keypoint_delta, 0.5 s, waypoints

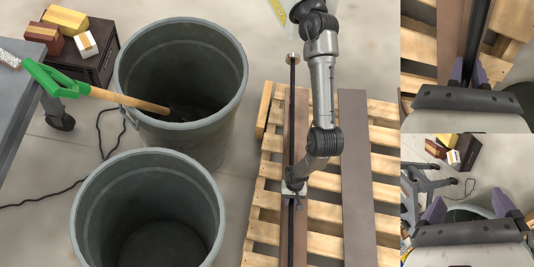R -171 1563 1531, -55 82 17, 80 45 41, 94. L 315 2068 812, -3 97 -25, -100 -1 9, 22. Base. Camera 2274, -2 88 48, 100 3 0

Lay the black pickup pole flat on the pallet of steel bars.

R500500498501501500501501500 L501537504480499502524499498 B500500500
